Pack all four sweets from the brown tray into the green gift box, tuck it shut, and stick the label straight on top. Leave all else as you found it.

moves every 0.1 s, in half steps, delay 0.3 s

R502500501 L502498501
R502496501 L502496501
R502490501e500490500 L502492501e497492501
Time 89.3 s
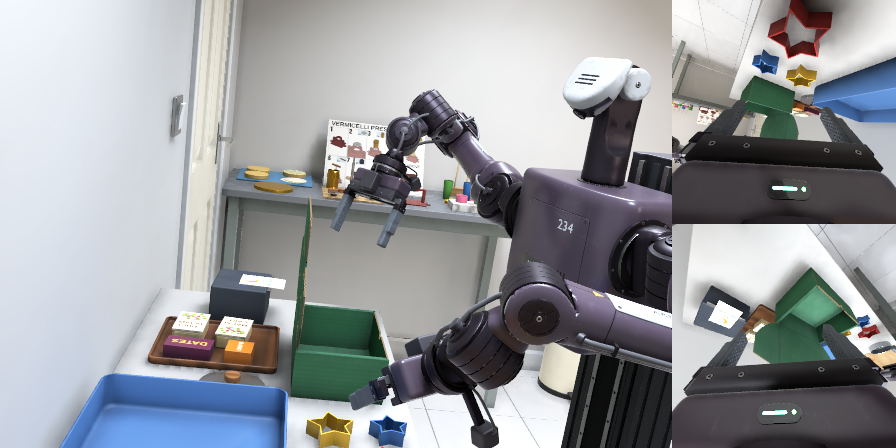C514 R521581582469589468573500431110e576534670 L532603468468563571414511451110e631563422

R503482502e498482499 L502484501e497484501
R503476502e498474499 L502474501e497476501
R502470501e498466499 L502468501e497470501
R502462501e501458498 L502462501e497466501
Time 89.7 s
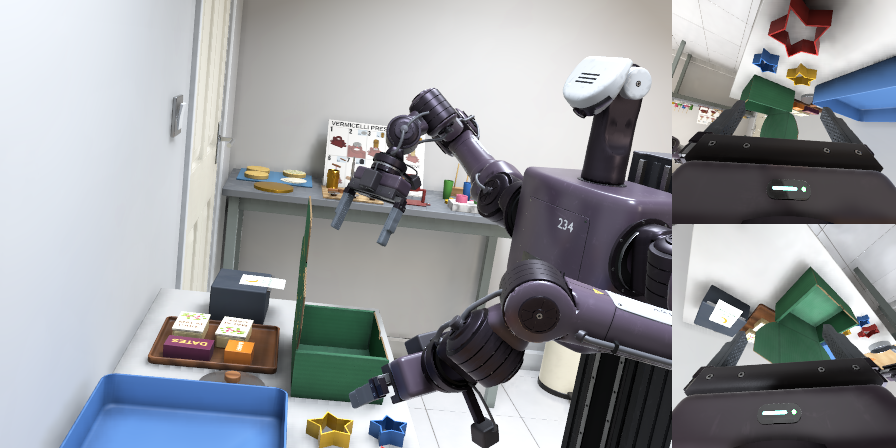C514 R521580582469590468573500431110e576533670 L532602468468563571414512451110e631563422

R502454501e502454497 L502454501e496462500
R503454502e502454497 L503452502e496464500
R503458502e501456498 L503456502e496462500
R502460501e498458499 L502462501e496462500
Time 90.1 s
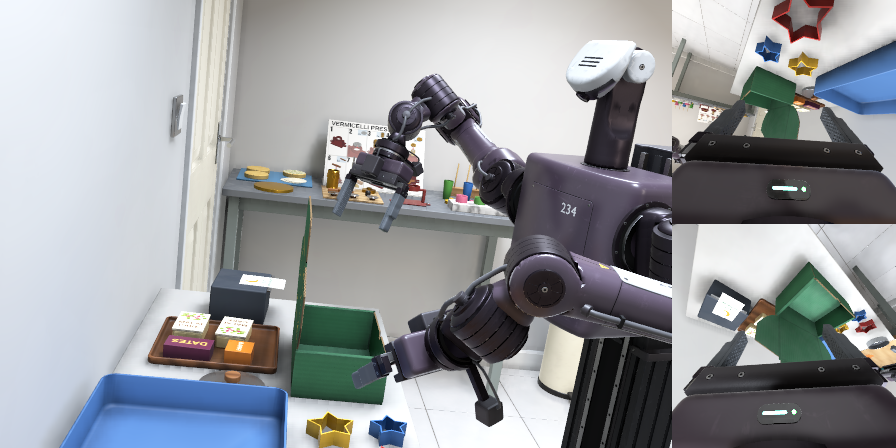C514 R521572582469589468573501431110e576526670 L532594468468563571414511451110e631556422

R502462501e498458499 L500462500e496462500
R502462501e500458500 L502462501e497462501
R502462501e498460499 L502462501e497462501
R503464502e498462499 L504464500e497464501
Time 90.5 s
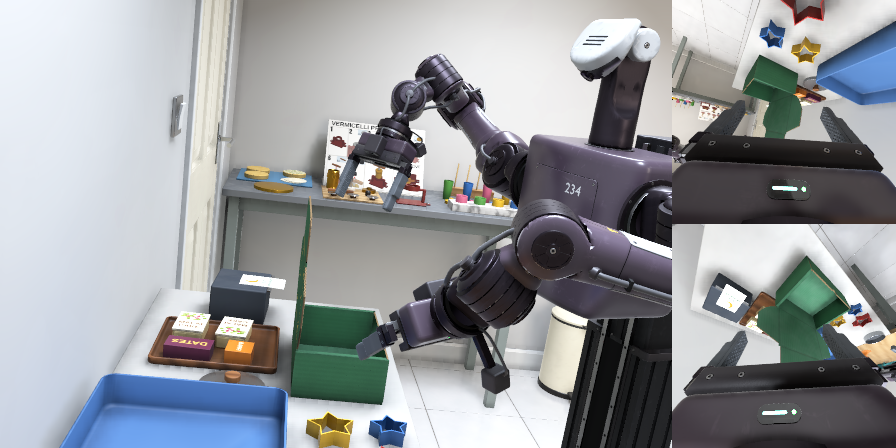C514 R521562582469590468573500431110e577517669 L532585468468563571414511451110e631547421

R503462502e500458500 L503460499e497464501
R502458501e501454498 L502456501e496460500
R502458501e499456497 L502458501e496462500
R503464502e498462499 L502466501e496466500
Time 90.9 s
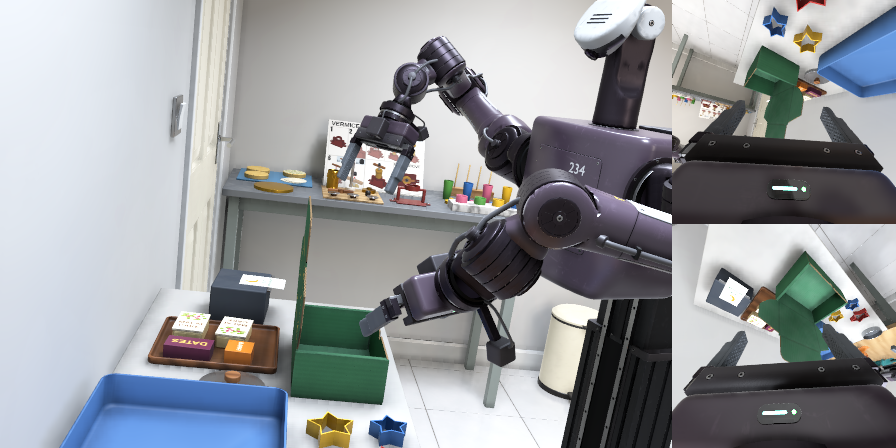C514 R521554582469590468573500431110e577508669 L532576468468563571414511451110e631539421

R503466502e498462499 L502466501e496464500
R502460501e498458499 L502460501e496462500
R502458501e498456499 L503458502e497462501
R503462502e498458499 L503460502e497462501
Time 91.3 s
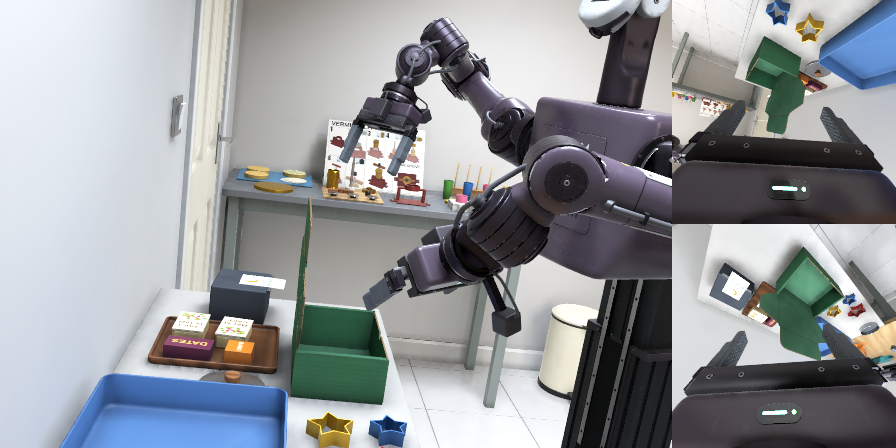C514 R521546582469590468573500431110e577500669 L532568468468563571414512451110e631530421

R503460502e501456498 L502458501e496460500
R502460501e501456498 L502458501e496462500
R502462501e498458499 L502462501e496464500
R503460502e498458499 L502460501e496462500
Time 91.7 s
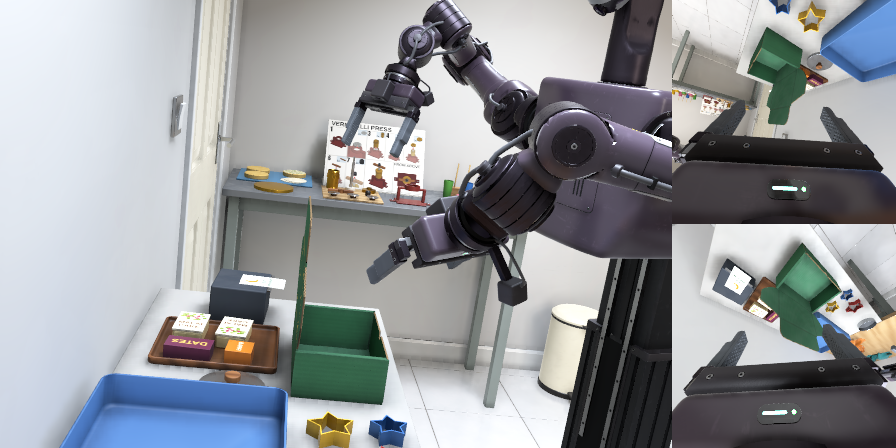C514 R521537582469590468573500431110e576491669 L532559468468563571414511451110e631521421

R503460502e498458499 L502460501e496460500
R503460502e498458499 L503460502e497462501
R503460502e498458499 L503460502e497462501
R502460501e498456499 L502460501e496460500
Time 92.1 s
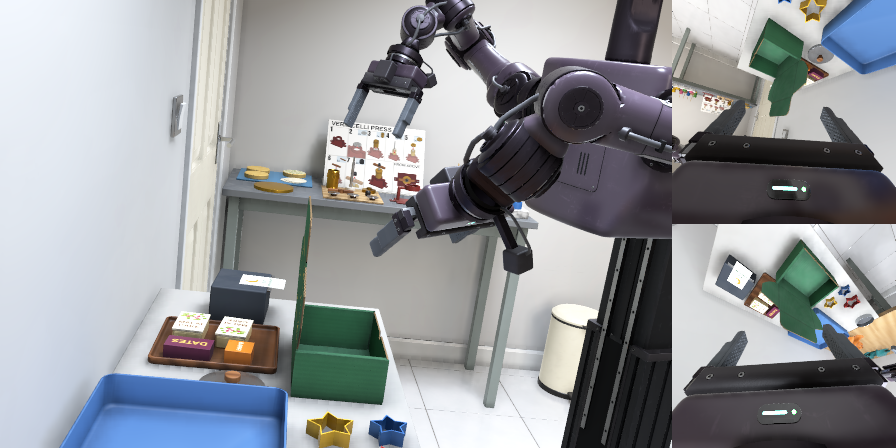C514 R521528582469590468573500431110e577482669 L532550468468563571414511451110e631513422

R502460501e499456497 L502458501e496460500
R502462501e501458498 L502462501e496464500
R503466502e500462500 L503466502e496468500
R503464502e498460499 L503464502e496464500
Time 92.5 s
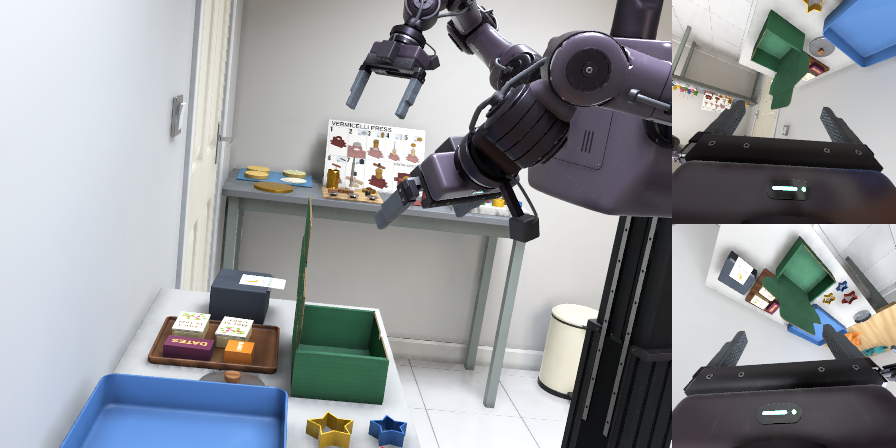C514 R521519582469589468573500431110e576474669 L532541468468563571414511451110e631504421

R503460502e498458499 L502460501e496462500
R503460502e499458497 L502460501e496462500
R503466502e498460499 L503464502e496466500
R502472501e496464500 L503470499e497464501
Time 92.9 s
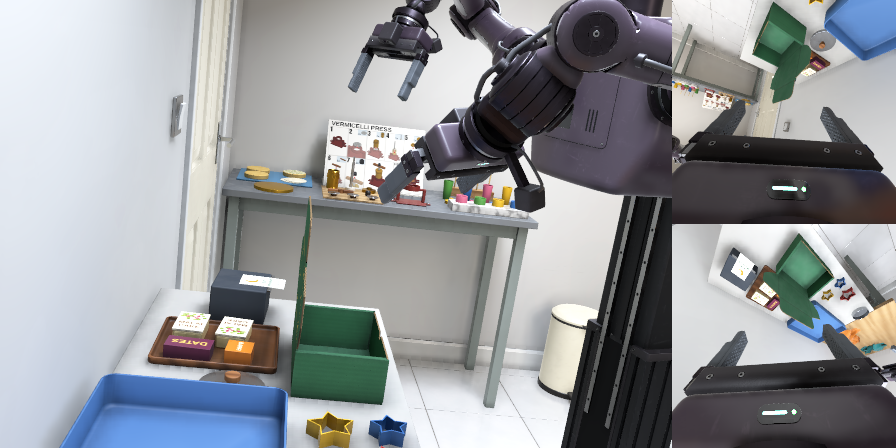C514 R521511582469589468573501431110e577465670 L532533469468563571414511451110e631496421

R502480501e496474500 L502480501e496472500
R503488502e498484499 L502488501e496486500
hold
hold
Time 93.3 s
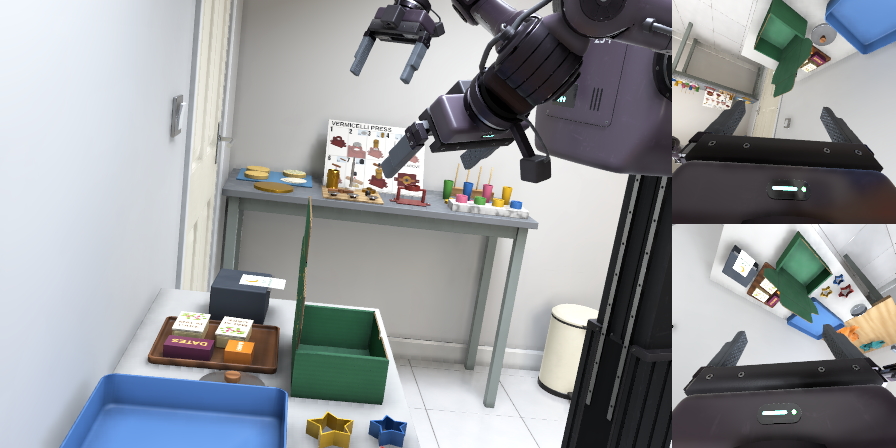C514 R521504582469590468573500431110e576457670 L532526468468563571414511451110e631487422

hold
B504500500
B514500500
B525500500
B534500500
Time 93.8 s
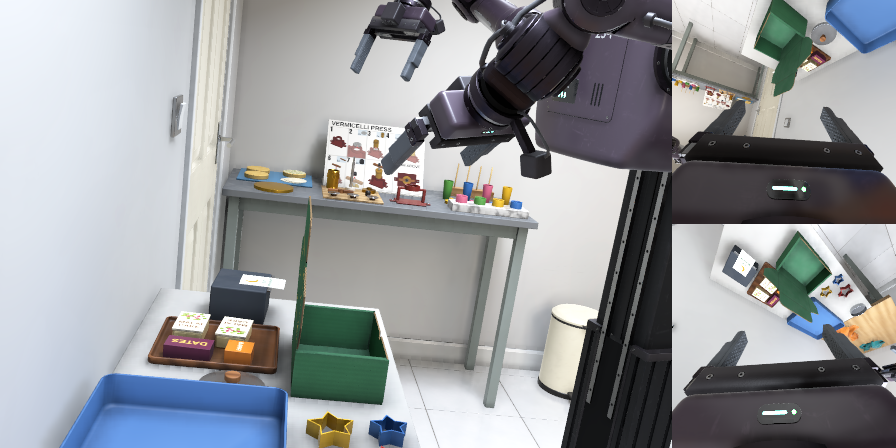C514 R521503582469590468573500431110e576456670 L532525468468563571414511451110e631485422

R488502497 B539500499
B539500499
B534500500
B526500500
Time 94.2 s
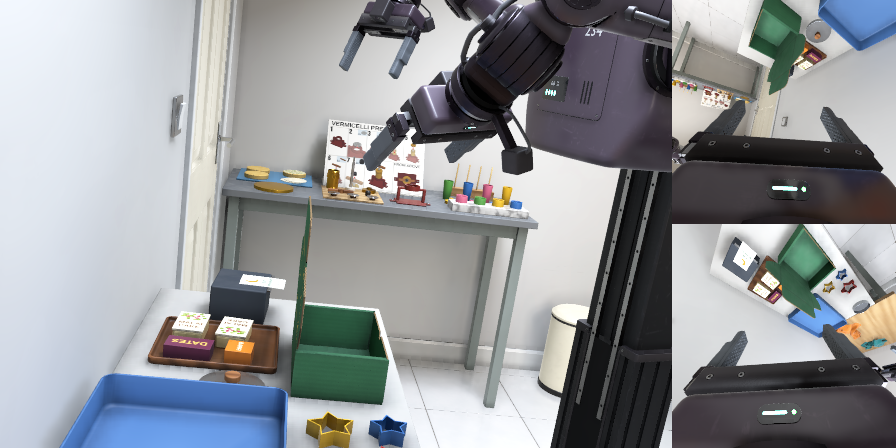C514 R513503579469589468573501431110e567455666 L524525465468563571414511451110e621485418

B515500500
hold
hold
hold
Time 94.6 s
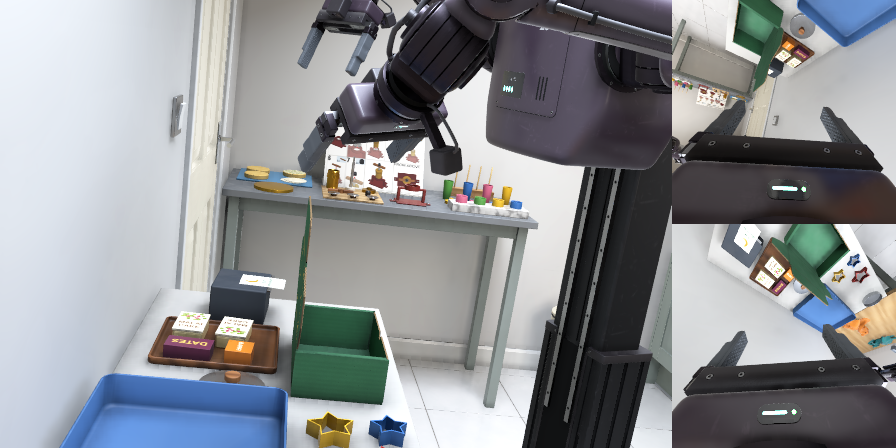C514 R495504573470590468573500431110e553456661 L507526459469563571413512451110e607485413

hold
hold
hold
hold
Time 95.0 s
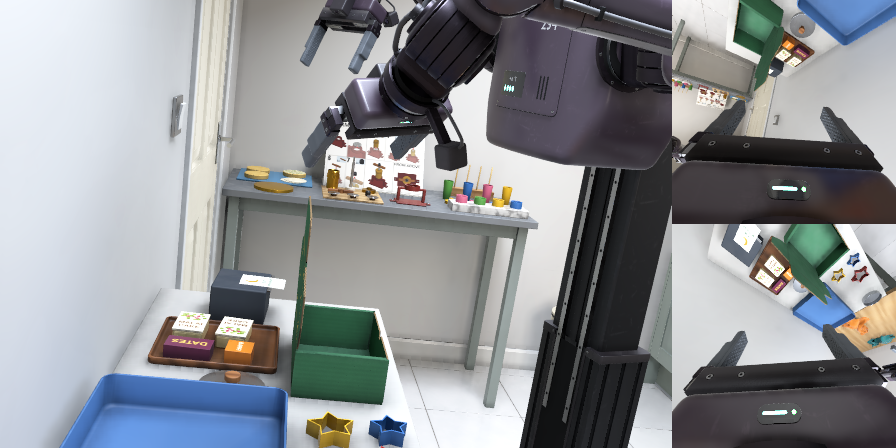C514 R498503574469589468573501431110e552457661 L509525460468563571413511451110e607485412

hold
hold
hold
R493524515497510493460e503502502 L501506505504492490500
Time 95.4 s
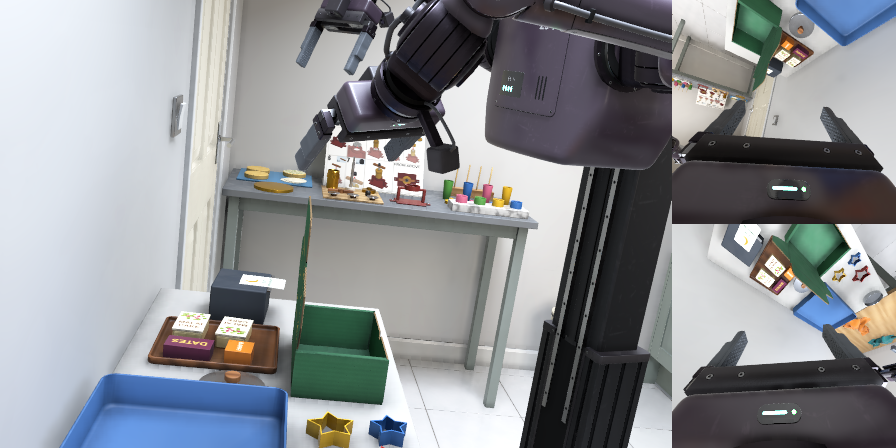C514 R495503573469590468573500431110e552456661 L506526459468563571414512451110e606485412

R478550529493524489460e509510505 L498518508506482478500
R468570541489534484460e515514509 L494524513508474467500
R465582549486538480500e512516507 L495528516510470461500
R468588553487542478465e506514506 L498530518511468460500
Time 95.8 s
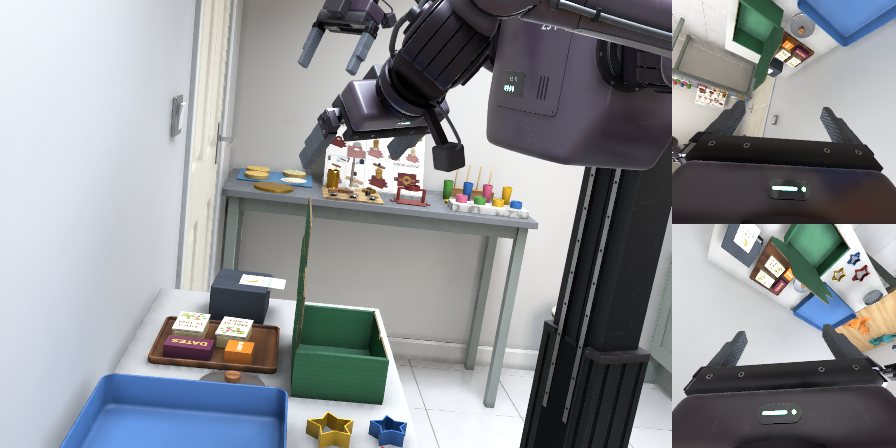C514 R496505574470590468571499429110e552457661 L508526460468563571415514449110e606486412

R468588553487542478500 L500528516511468460500
R469588551488542481500 L500528516512468458500
R468588548488542481500 L498528515512466458500
R466588547487544478500 L498530515511466460500
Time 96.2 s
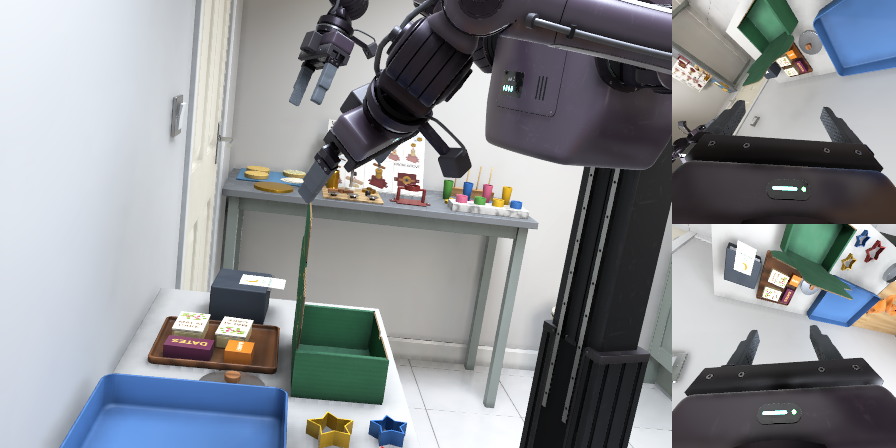C514 R487523584474591468546482413070e555460663 L506532462471566569436540434110e603488413

R467590543486546477500 L498530515511466460500
R469588532487548476500 L498530515511466460500
R471584520488550474500 L500528516511466460500
R477578503490550475500 L501528514510466461500
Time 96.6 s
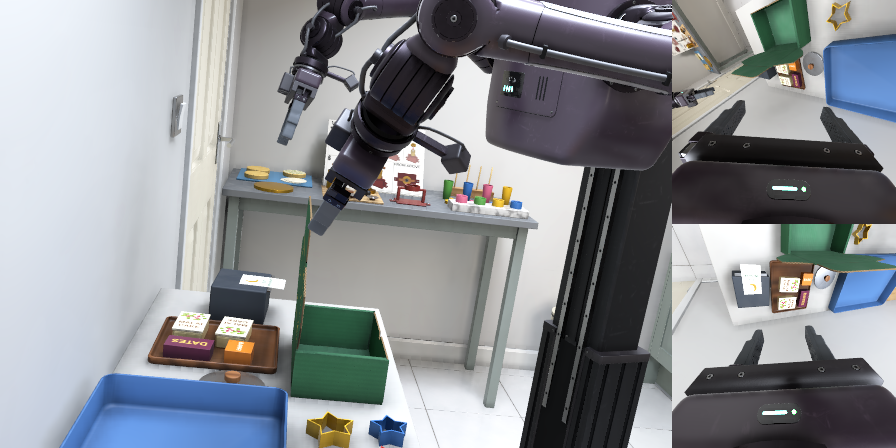C514 R479543595479592466512468406060e552463663 L505539466475569568471562427110e598491414

R481572489490550475500 L501530514508466460500
R488562474490550475500 L499530513508466460500
R492556460491550473500 L499530513508466460500
R496550446493552473500 L499528513508464460500
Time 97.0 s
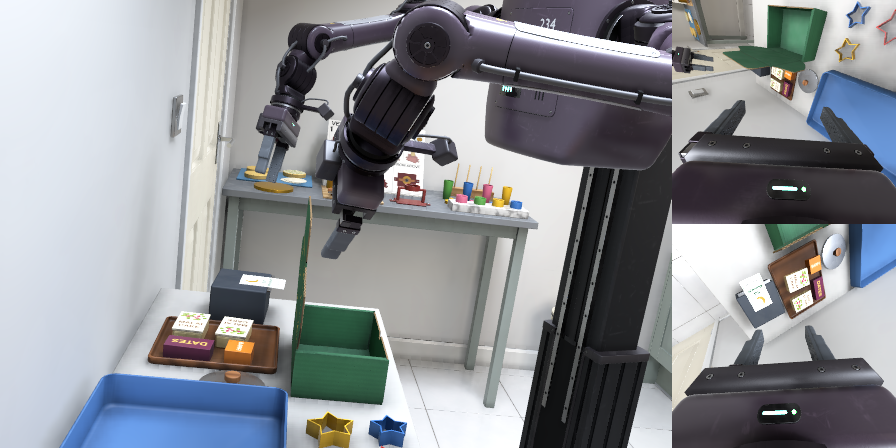C514 R472562599484592464469461413060e544476662 L504546470479570568511571430110e594495415

R497544435493552473500 L499528513506464459500
R501540426493550473500 L501528514506464459500
R505536419493550473500 L499528513505464461500
R506534417493550473500 L501530514505466461500
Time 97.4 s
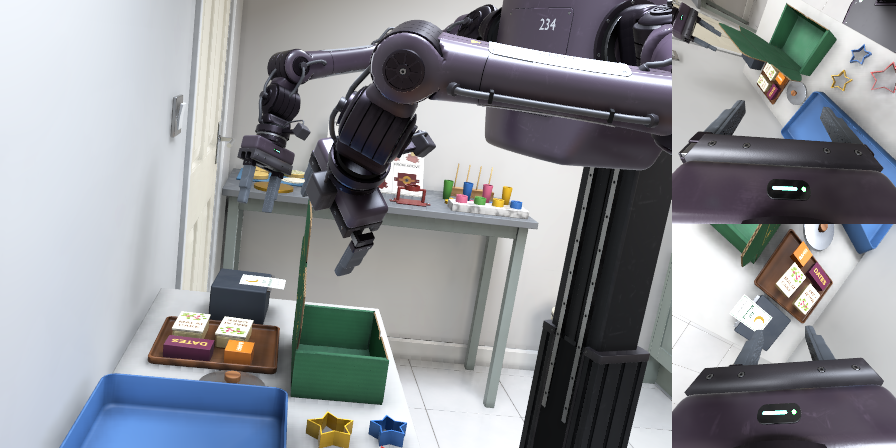C514 R469576591490592463431467436060e536494658 L503553473483572567551565443110e590498417

R506536417493550473500 L501530514503464460500e474502512
R508542414492548474500 L500528516503464460500e472496511
R509550412493542477500 L498528515505464461500e473506514
R514562419496528484500 L501530514505464461500
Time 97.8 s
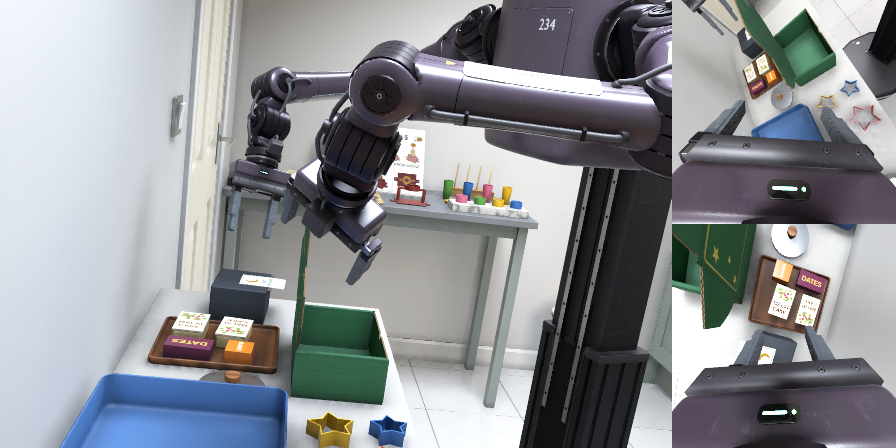C514 R469585573495592461406482470060e529510647 L502560476487573567581546465110e585502420

R518570429500514493500 L501528514504466463500e472510516
R519562446 L500520512503474469500e476498513
R515546464 L499512509501480479500e480498509
R508522484499500502500 L502506504500490488500
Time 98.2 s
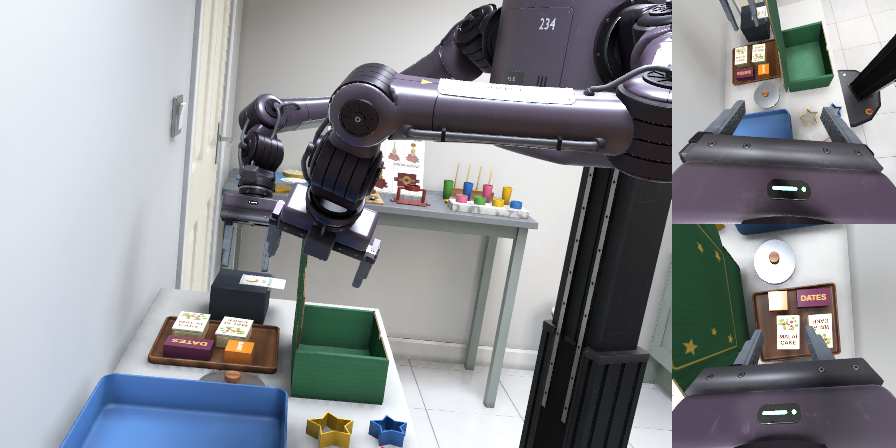C514 R471597554499591458400499500060e525523634 L501567479492574566598518491110e581504422

R505504496
L503498502
R502498501
hold
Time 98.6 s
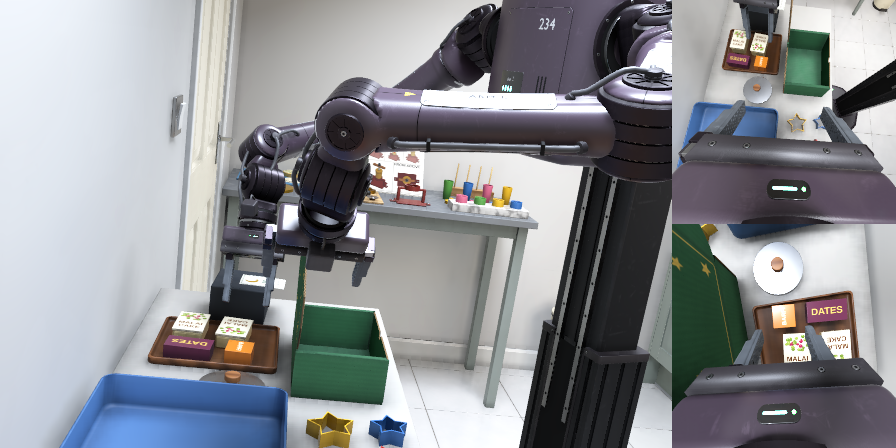C514 R474608545499591458400500503060e525528627 L501570481495574567600501507110e578504424

hold
hold
R502496501 L504498500
hold
hold
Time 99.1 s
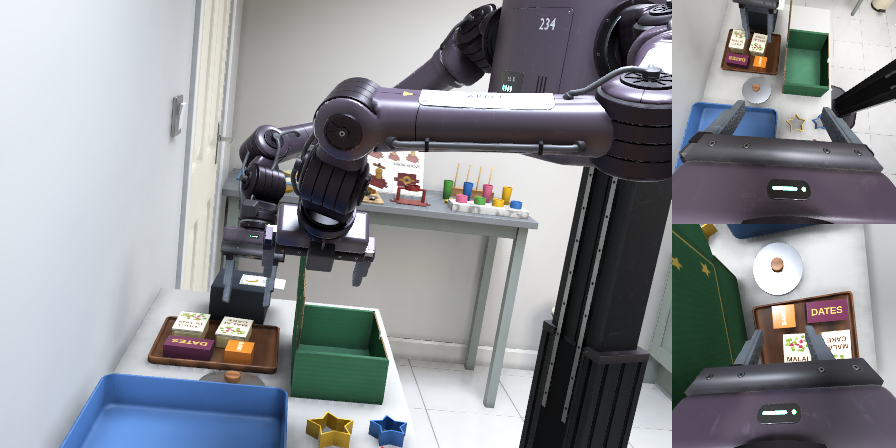C514 R474608545499591458400500502060e525528628 L501570481495574567600501507110e577504424

hold
R504518493
R503538483
R504546479
R501546479500500500500
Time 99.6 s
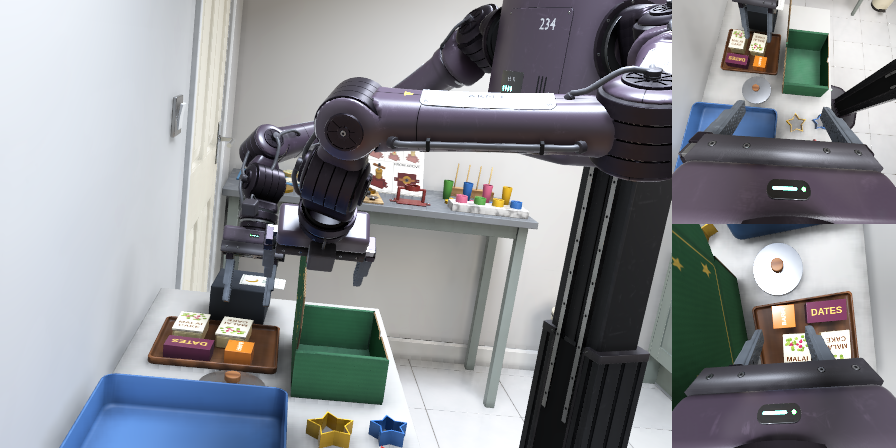C514 R474607545499591458400500502060e525528628 L501570481495574567600501507110e578504424

R503540483
R504530486
R505526489
R502524489
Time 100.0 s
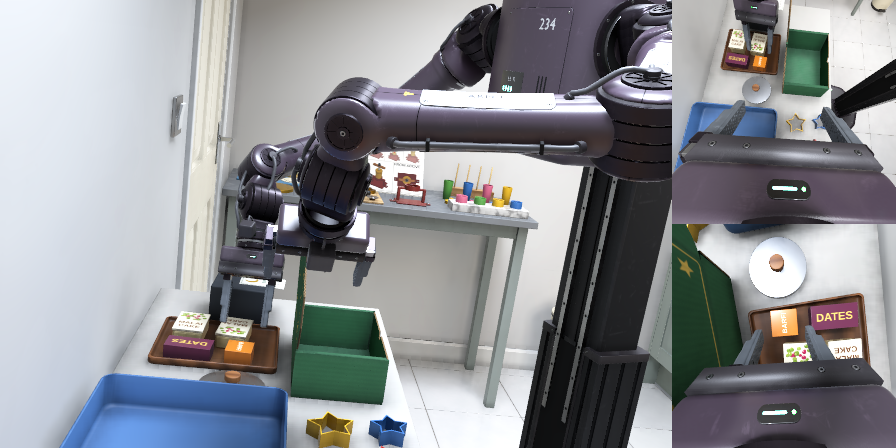C514 R474617541499591458400500502060e525532622 L501570481495574567600501507110e577504424

R502524489
R502522489
R501512494
hold
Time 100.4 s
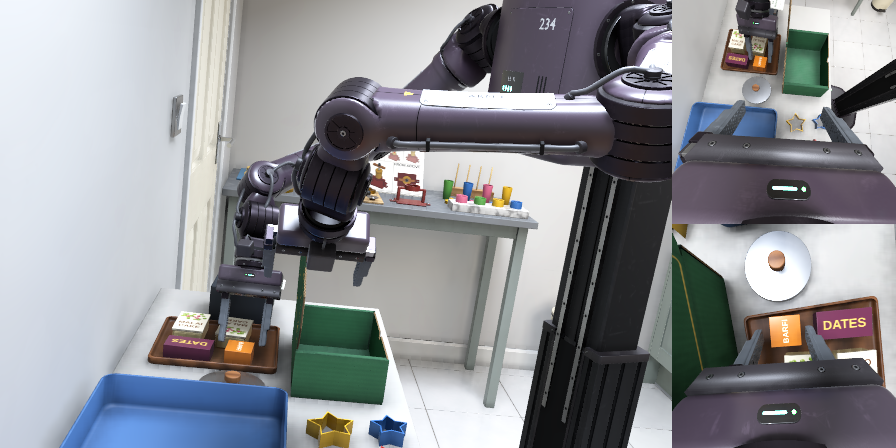C514 R474624538499591458400500502060e525534617 L501570481495574567600501507110e578504424

hold
hold
hold
hold
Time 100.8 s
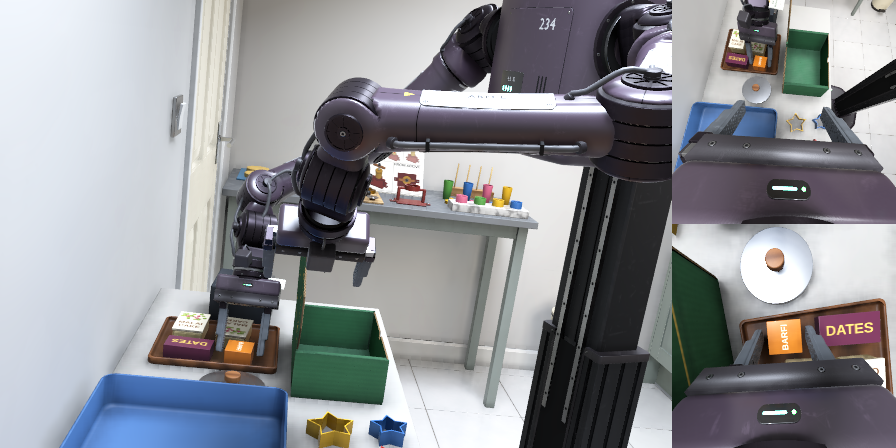C514 R474627537499591458400500502060e525535615 L501570481495574567600501507110e578504424

R503498499500500500496
hold
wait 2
R502498501500500500496
hold
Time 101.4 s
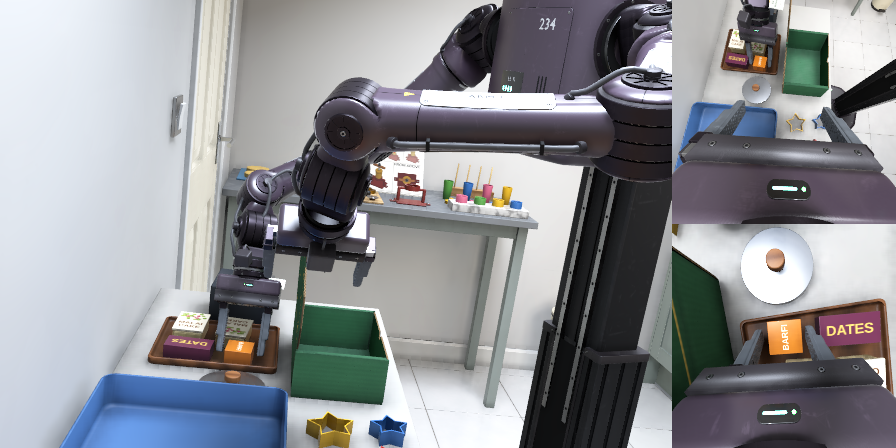C514 R474627537499591458400500502056e525535615 L501570481495574567600501507110e578504424

R503498502500500500496
hold
R502500501500500500496
hold
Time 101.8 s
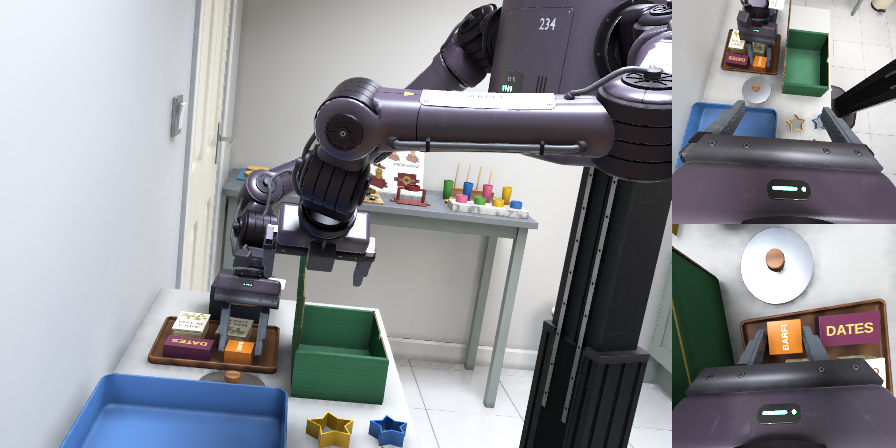C514 R474627537499591458400500502048e525535614 L501570481495574567600501507110e578504424

R502500501500500500496
hold
R502484501
R502458501
R499438513499502502500
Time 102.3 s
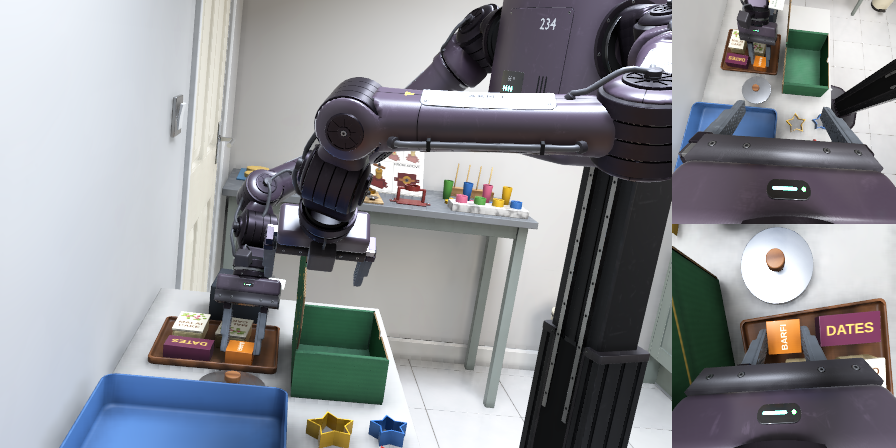C514 R474627537499591458400500502046e525535614 L501570481495574567600501507110e577504424

R491428537499508502500
R486434562498514499500
R478448582498520499500
R475458595500524500500e512464561
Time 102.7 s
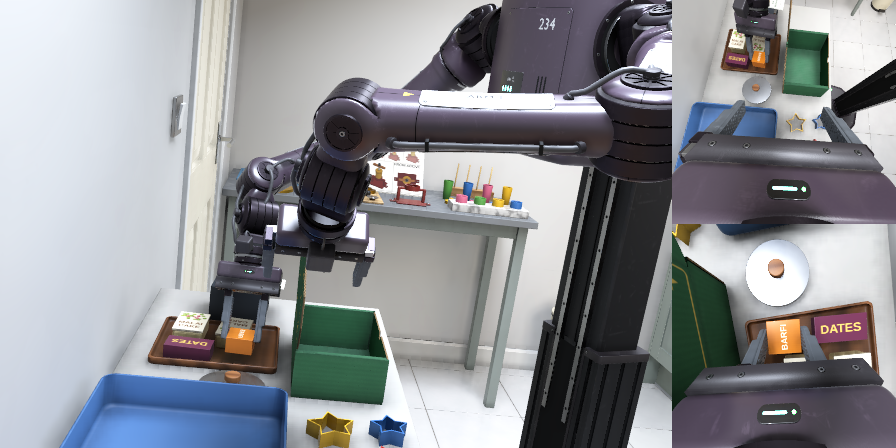C514 R474619538498591458400500503045e525533619 L501570481495574567600501507110e577504424

R474460597500524500500
R474458597500524500500
R480460598500526500500
R493462599500528500500
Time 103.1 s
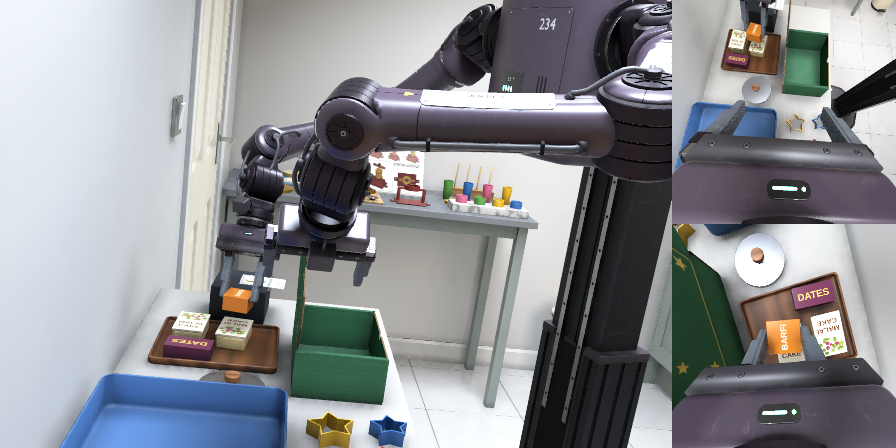C514 R469607555492591458402500518045e528526633 L501570481495574567600501507110e578504424

R513464597500532500500
R537470588500534500500
R566480573500534500500
R587488553500532500500
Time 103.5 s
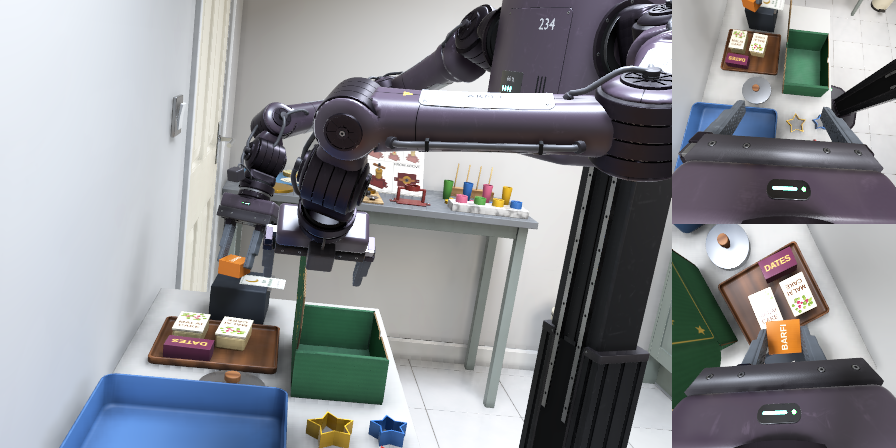C514 R464599577484591461407500537045e534516647 L501570481495574567600501507110e577504424

R600496533500528500500
R605504512500526500500
R604506498500528500500
R597506479499532502500
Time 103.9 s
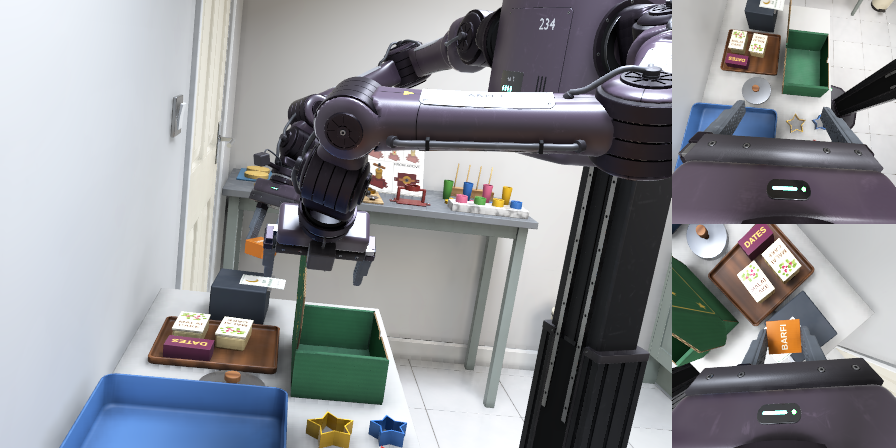C514 R477594594475591466420500560045e543493661 L501570482495574567600501507110e577504424

R586506454499534502500
R568508431500534500500
R541506413500532500500
R521504400500528500500e545664483
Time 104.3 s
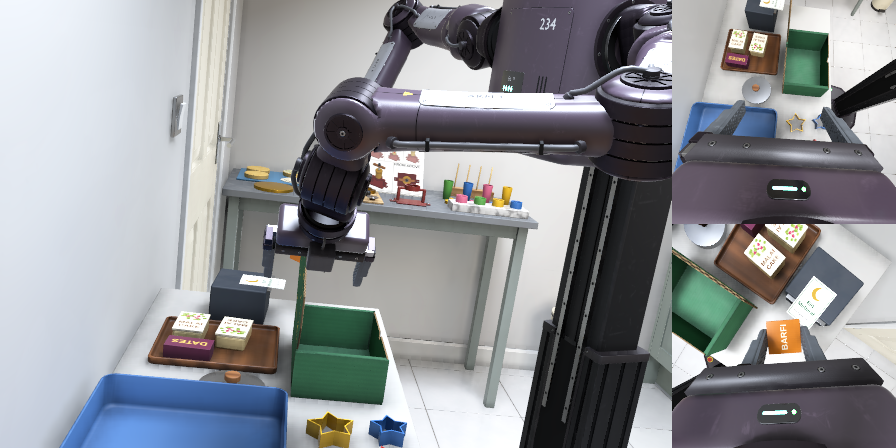C514 R499595593468591473436500577045e540475661 L501570481495574567600501507110e577504424

R507504396500526500500e537670455
R501504395500524500500e528660431
R501504395500524500500 L503498499
R502504393500524500500
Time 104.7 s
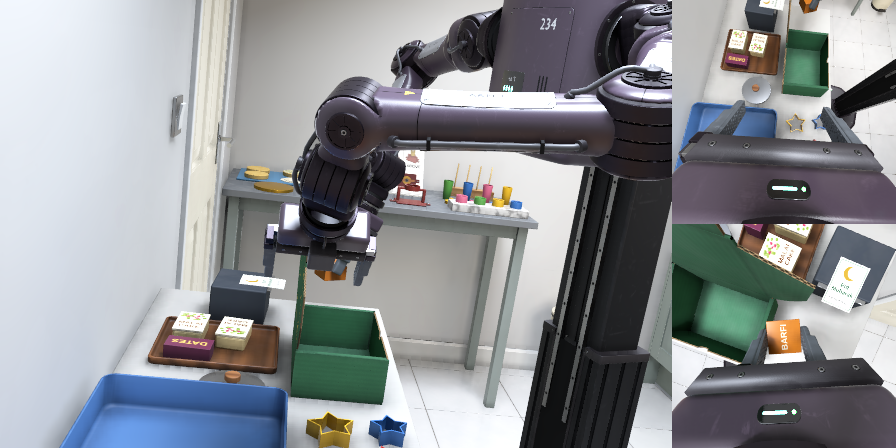C514 R509597575462591481457500590045e548502661 L501570481495574567600501507110e577503424

R504504394500524500500
R504502394499524502500
R502502396499524502500
R502512417498520499500
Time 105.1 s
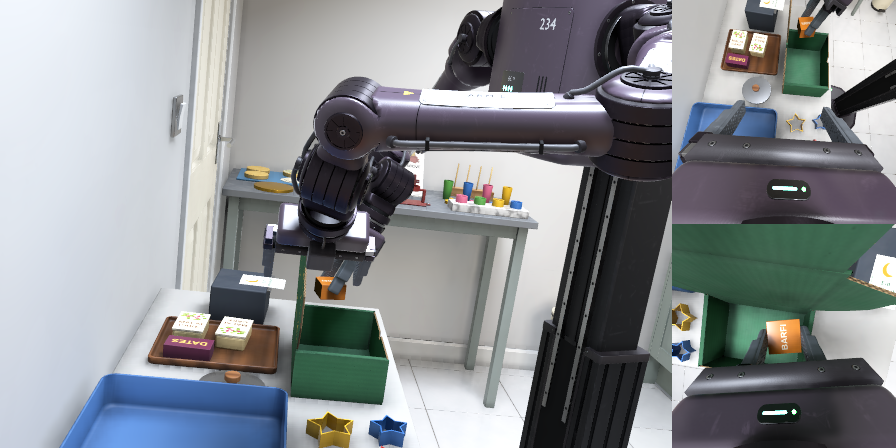C514 R509599552460591489474500597045e553533643 L501570481495574567600501507110e577504424

R503530453498510499500
R502530485500504500500
R502514501
hold
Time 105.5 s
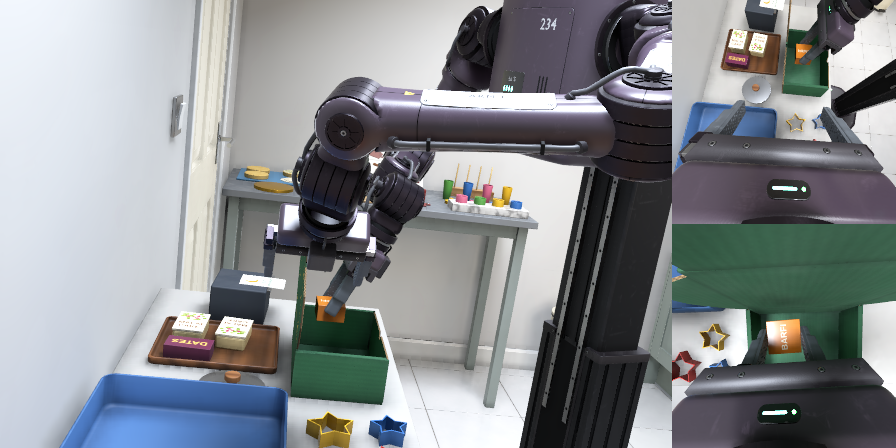C514 R509600530458591497492500600045e545545621 L501570481495574567600501507110e577504424

R502500504
hold
hold
hold
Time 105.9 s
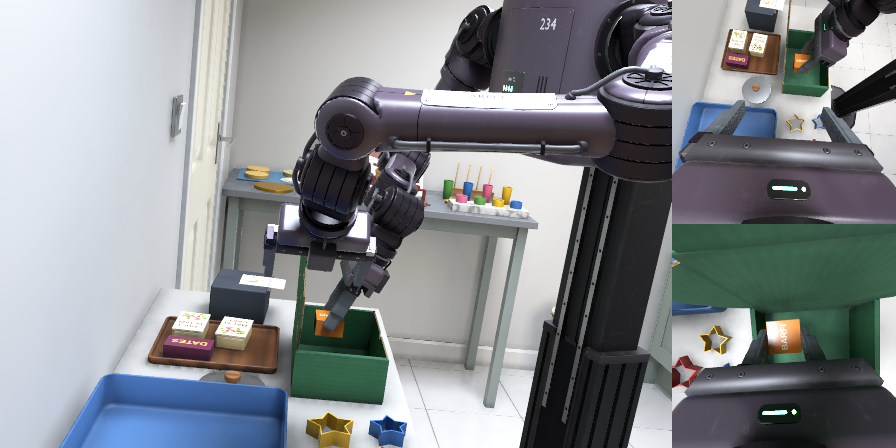C514 R510604527458591498494500600045e543546618 L501570481495574567600501507110e578504424

R503500502
hold
hold
hold
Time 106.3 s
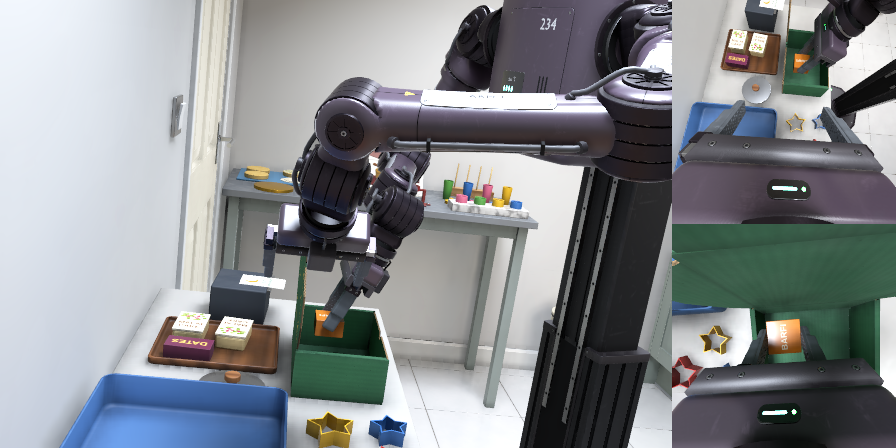C514 R510604527458591498494500600045e543546618 L501570481495574567600501507110e577504424

R493518503
R485538502
R481546500
R484548500
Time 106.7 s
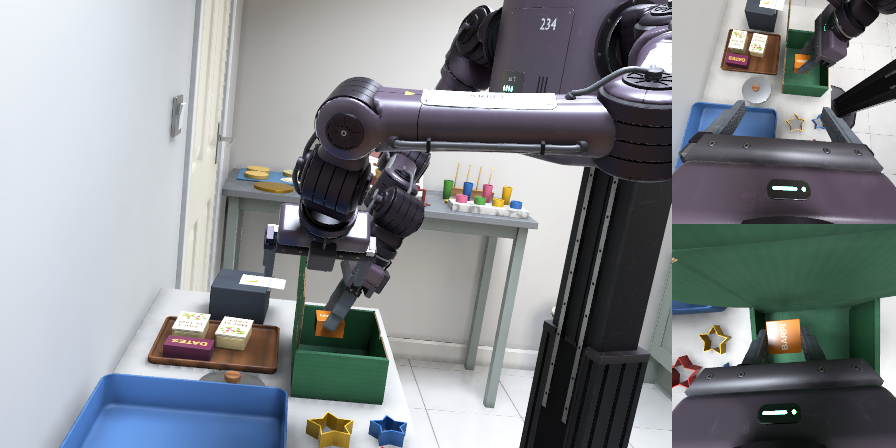C514 R510605527458591497494500600045e543545618 L501570481495574567600501507110e577504424

R487544502
R492538502
R499534502e486496489
R502532501
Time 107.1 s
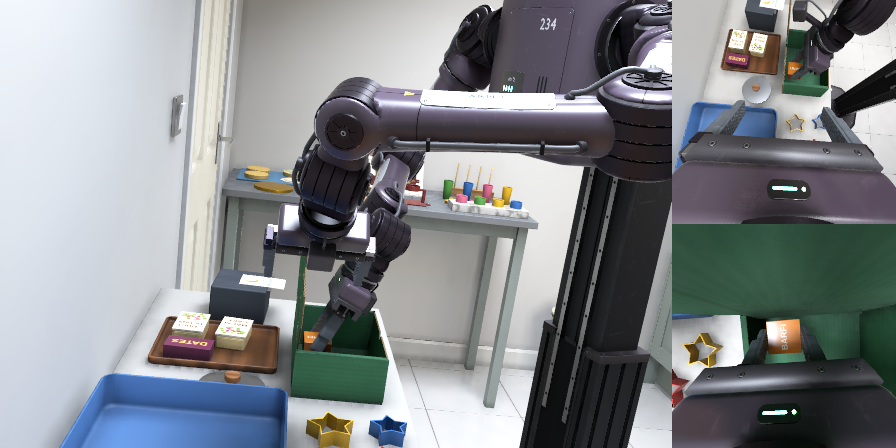C514 R505616527458591498494499600045e540545616 L501570481495574567600501507110e577504424

R499524502
R500518500
R502516501
R503516502
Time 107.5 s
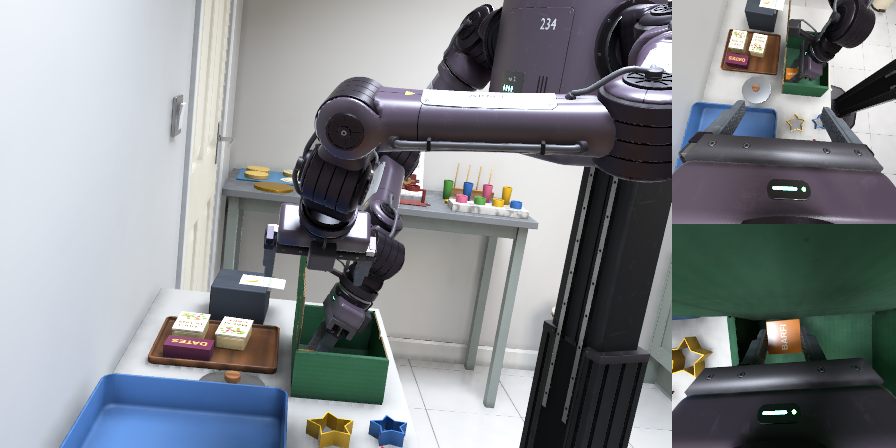C514 R504624527458591498494500600045e537544614 L501570481495574567600501507110e577503424

R501508503
R501502503
hold
hold
